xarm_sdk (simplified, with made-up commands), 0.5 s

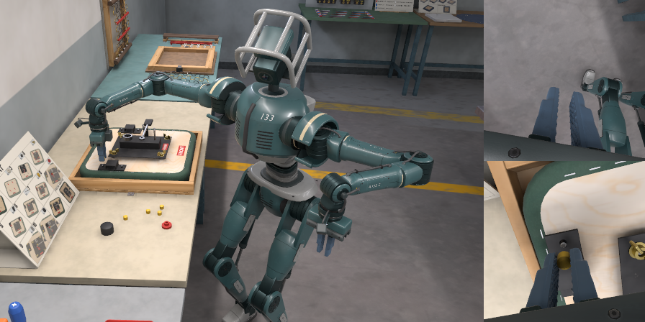R 428 -510 120, 0 0 -100, -70 -71 0, 15. L 295 453 187, -1 -1 -100, 11 -99 1, 14. Base. Camera 1181 964 1030, -63 -60 -50, -71 71 4
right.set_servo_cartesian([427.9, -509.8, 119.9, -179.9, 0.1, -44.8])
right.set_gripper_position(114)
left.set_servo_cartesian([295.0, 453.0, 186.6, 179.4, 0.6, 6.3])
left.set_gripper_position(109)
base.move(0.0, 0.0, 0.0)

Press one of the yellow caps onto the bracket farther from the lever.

right.set_servo_cartesian([431.6, -512.4, 91.8, -179.9, 0.1, -44.7])
right.set_gripper_position(0)
left.set_servo_cartesian([295.4, 452.8, 186.6, 179.4, 0.6, 6.3])
base.move(-0.1, -0.1, 0.0)
